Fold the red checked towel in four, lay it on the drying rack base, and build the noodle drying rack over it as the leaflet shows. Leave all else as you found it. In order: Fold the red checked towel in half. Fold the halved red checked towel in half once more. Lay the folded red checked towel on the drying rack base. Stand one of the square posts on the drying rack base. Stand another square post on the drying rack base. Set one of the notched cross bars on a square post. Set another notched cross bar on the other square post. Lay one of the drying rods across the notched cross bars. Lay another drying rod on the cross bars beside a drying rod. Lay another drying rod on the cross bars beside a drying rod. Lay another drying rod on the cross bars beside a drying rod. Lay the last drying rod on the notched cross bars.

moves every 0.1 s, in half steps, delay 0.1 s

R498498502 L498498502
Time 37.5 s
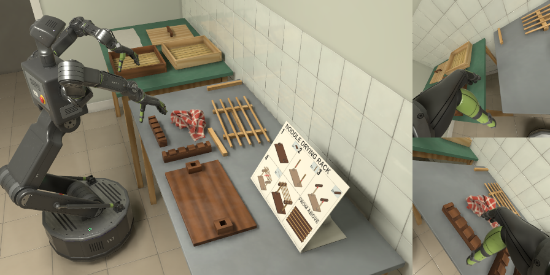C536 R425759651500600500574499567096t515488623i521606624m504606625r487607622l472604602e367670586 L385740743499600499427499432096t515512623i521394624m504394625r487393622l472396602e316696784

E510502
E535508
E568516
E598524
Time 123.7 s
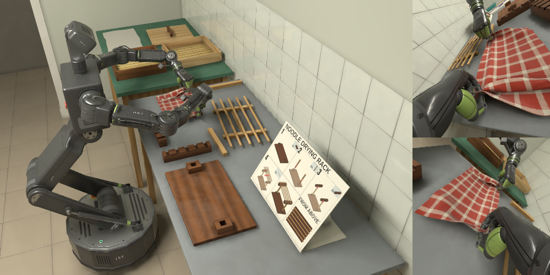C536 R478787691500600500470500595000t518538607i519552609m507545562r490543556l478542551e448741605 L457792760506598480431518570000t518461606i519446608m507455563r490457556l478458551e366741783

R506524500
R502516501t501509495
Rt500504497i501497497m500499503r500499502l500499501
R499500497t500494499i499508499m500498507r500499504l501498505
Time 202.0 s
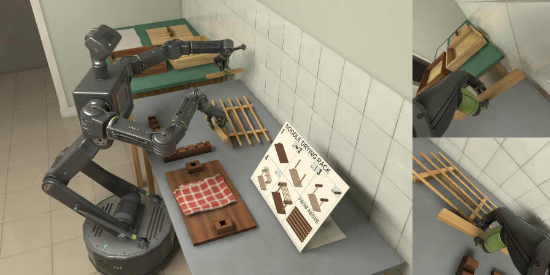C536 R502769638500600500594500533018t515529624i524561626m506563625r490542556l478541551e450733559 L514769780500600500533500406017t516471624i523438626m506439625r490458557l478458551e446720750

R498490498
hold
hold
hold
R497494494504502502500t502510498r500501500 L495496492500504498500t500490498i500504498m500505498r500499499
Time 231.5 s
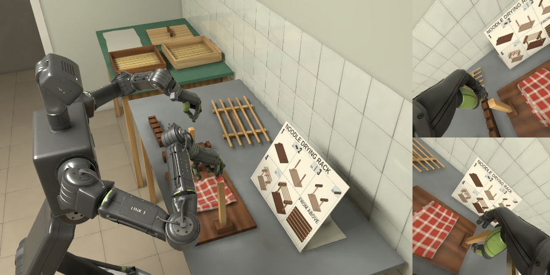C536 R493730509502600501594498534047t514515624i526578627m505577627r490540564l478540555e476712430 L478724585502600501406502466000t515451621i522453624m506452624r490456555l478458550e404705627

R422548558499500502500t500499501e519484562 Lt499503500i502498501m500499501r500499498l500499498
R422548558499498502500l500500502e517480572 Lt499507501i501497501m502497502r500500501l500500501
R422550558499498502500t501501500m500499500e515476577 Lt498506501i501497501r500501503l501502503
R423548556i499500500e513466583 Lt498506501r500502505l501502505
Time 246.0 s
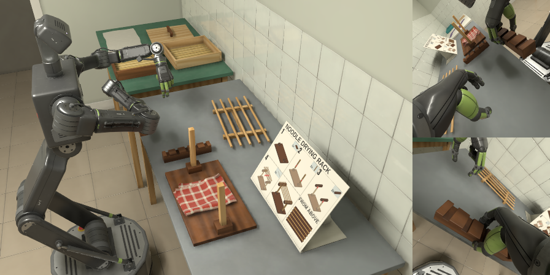C536 R408765655500600500594500535034t515521624i524569625m506569625r490543556l478541551e431725585 L433761707500600500466500594055t515488624i524418625m506418625r490459566l479461560e356717720

B500470500
L503494486 B501461500
B501452499
B501445499
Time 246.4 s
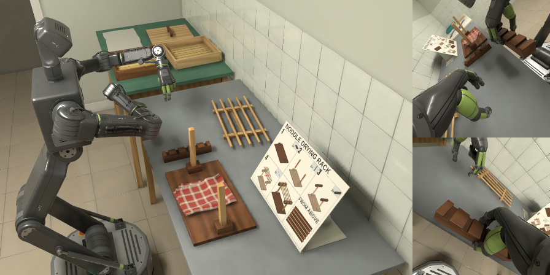C536 R412765644500600500594500535034t515521624i524569625m506569625r490543556l478541551e435725573 L437761696500600500466500594055t515488624i524418625m506418625r490459566l479461560e360717709

B500440500
B500436500
B501433500
B501432499
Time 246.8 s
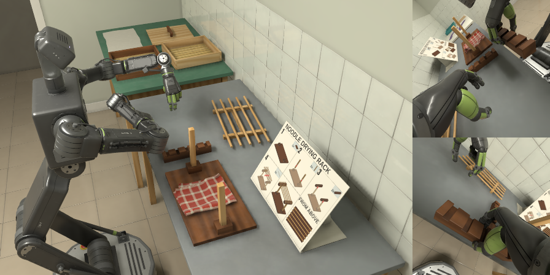C536 R421765619500600500594500535034t515521624i524569625m506569625r490543556l478541551e444725549 L446761671500600500466500594055t515488624i524418625m506418625r490459566l479461560e369717685

B501433499
B501435500
B501439500
B500443500
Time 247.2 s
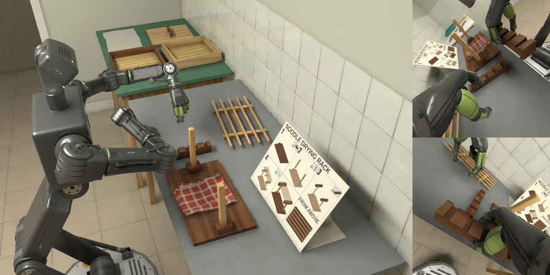C536 R430765595500600500594500535034t515521624i524569625m506569625r490543556l478541551e454725522 L455761647500600500466500594055t515488624i524418625m506418625r490459566l479461560e379717658

B500450500
B500458500
B500467499
B500476499
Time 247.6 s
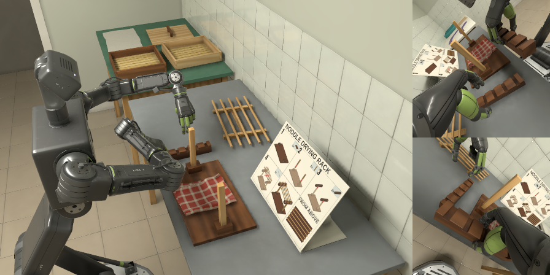C536 R439765570500600500594500535034t515521624i524569625m506569625r490543556l478541551e461725501 L464760622500600500466500594055t515488624i524418625m506418625r490459566l479461560e386717637

B501486500
hold
hold
hold
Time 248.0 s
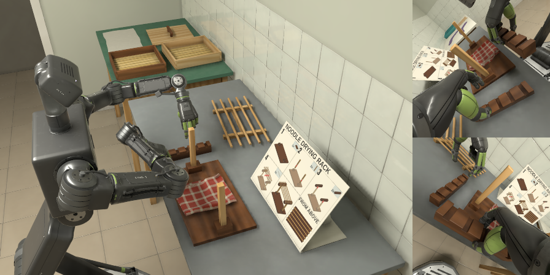C536 R442765564500600500594500534034t515521624i524569625m506569625r490543556l478541551e463725494 L466760616500600500467500594055t515488624i524418625m506418625r490459566l479461560e389717630

hold
hold
hold
hold
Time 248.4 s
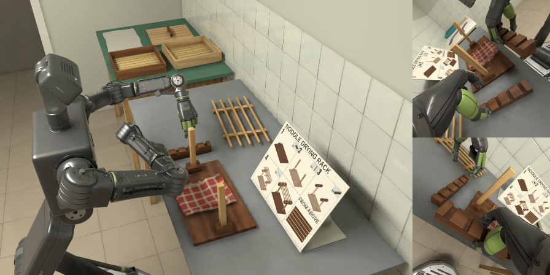C536 R441765565500600500594500535034t515521624i524569625m506569625r490543556l478541551e463725495 L466761617500600500466500594055t515488624i524418625m506418625r490459566l479461560e389717630

hold
hold
hold
L499504497
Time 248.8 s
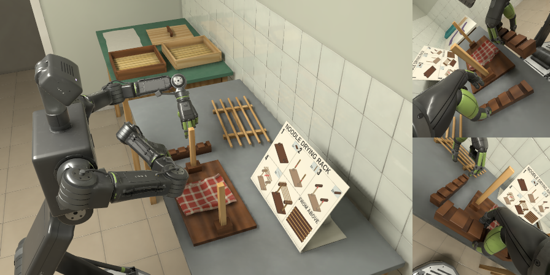C536 R441765565500600500594500534034t515521624i524569625m506569625r490543556l478541551e463725494 L466761616500600500467500594055t515488624i524418625m506418625r490459566l479461560e389717630

L499514497
L496524499
L496532501
L496538501
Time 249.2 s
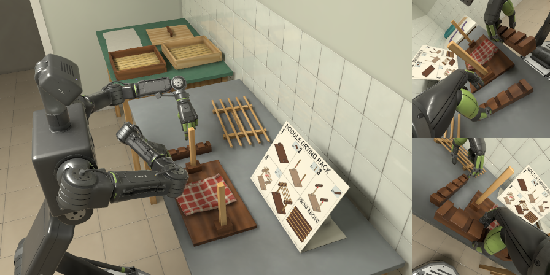C536 R441765564500600500594500534034t515521624i524569625m506569625r490543556l478541551e463725494 L466764617500600500467500594055t515488624i524418625m506418625r490459566l479461560e389719630

L497536501
L498528499
L498518499
hold
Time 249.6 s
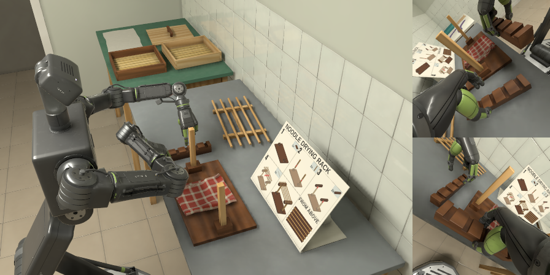C536 R441765565500600500594500534034t515521624i524569625m506569625r490543556l478541551e463725494 L466772617500600500467500594055t515488624i524418625m506418625r490459566l479461560e388722629

hold
hold
L499502497
L499510496
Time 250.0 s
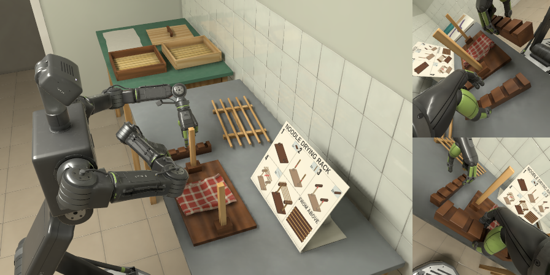C536 R441765564500600500594500534034t515521624i524569625m506569625r490543556l478541551e463725494 L466773618500600500467500594055t515488624i524418625m506418625r490459566l479461560e388722629

L500520494502500501500
L500528494
L499536496
L499542496
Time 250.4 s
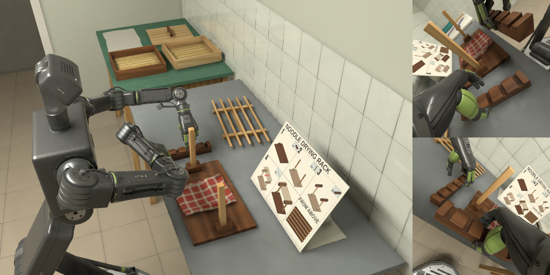C536 R441765564500600500594500534034t515521624i524569625m506569625r490543556l478541551e463725494 L466779617500600501467499594055t515488624i524418625m506418625r490459566l479461560e389724628

Rt500512498i499494499m501494498 L500542494
L501538496
L501530498
L499524497
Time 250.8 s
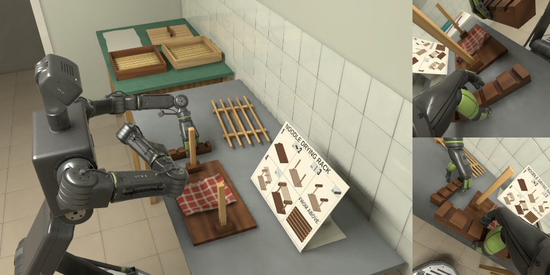C536 R441765564500600500594500534034t515521624i523569625m507569625r490543556l478541551e463725494 L466788617500600500467500594055t515488624i524418625m506418625r490459566l479461560e390728626

L499514497
L499508497
hold
hold
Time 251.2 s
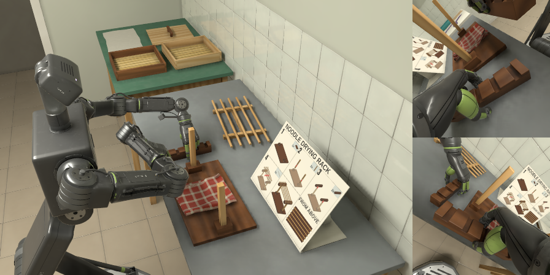C536 R441765564500600500594500534034t515521624i523569626m507569625r490543556l478541551e463725494 L466791617500600500467499594055t515488624i524418625m506418625r490459566l479461560e391729625

hold
Lt500494500i500505500m500504500
hold
Li500505500m500504500
Lt500496500i500505500m500504500
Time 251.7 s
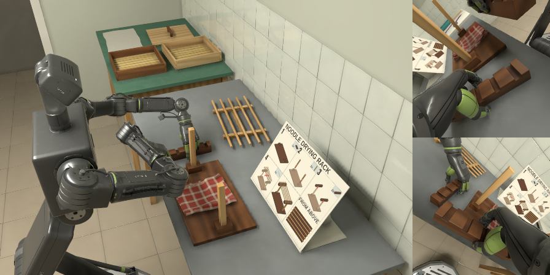C536 R441765564500600500594500534034t515521624i523569626m507569625r490543556l478541551e463725494 L466791617500600501467500594046t515483624i524423625m506422625r490459566l479461560e391729625

Li500505500m500504500
Lt500497500i500505500m500504500
Lt500497500i500505500m500504500
Lt500497500i500505500m500504500
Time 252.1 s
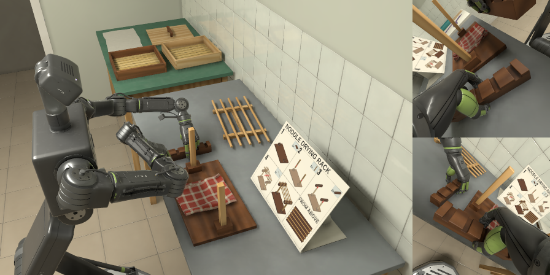C536 R441765564500600500594500534034t515521624i523569626m507569625r490543556l478541551e463725494 L466791617500600501467500594038t515480624i524429625m506427625r490459566l479461560e391729625

Lt500501500i499500500m500504500
Lm500504500
Rt502512498 Lt500498500i500502500m501500500
Lt501492499i500505499m500501499r500500498l500499499
Lt501487498i500506499m500503499r500500497l500500497
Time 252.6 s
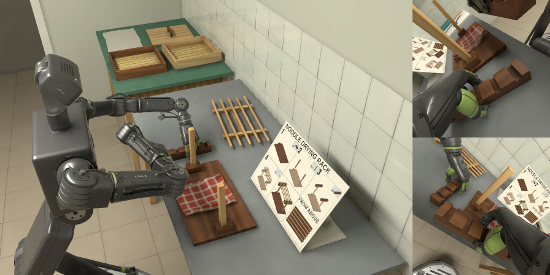C536 R441765564500600500594500534034t515521624i523569626m507569625r490543556l478541551e463725494 L466791617500600501467500594036t515481624i523430625m506430625r490459566l479461560e391729625

Lt501487498i499506499m500504499l501500497
L497494497i499507499m500505499r500500497l501500497
L497486497r500500497l501499497
L499472497
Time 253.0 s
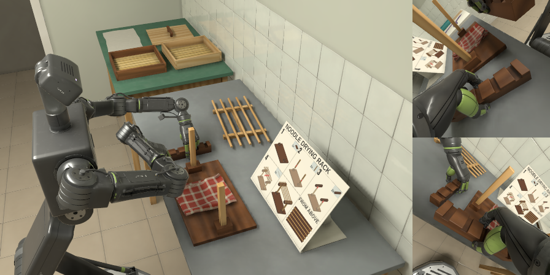C536 R441765564500600500594500534034t516521624i523569626m507569625r490543556l478541551e463725494 L466791617500600501467499594034t515479624i524430626m507430625r490459563l479461557e391729625

L499456497r500500497l500500498e499480510
L499442497l500500498e497474514
L499430497r499500497l500500498
L499430497
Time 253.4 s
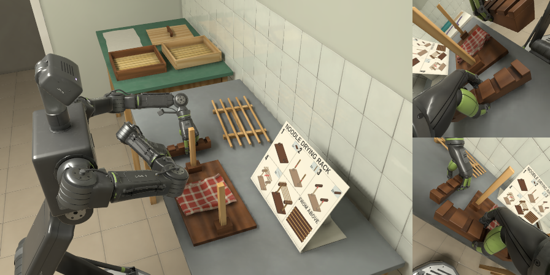C536 R441765565500600500594500534034t516521624i523569626m507569625r490543556l478541551e463725494 L466783617500600501467499594034t515479624i524431626m507430625r491459559l479460554e390726627

L499436497r500499498l500499499
L499450497
L497468497
L499480497r499499499l500499499
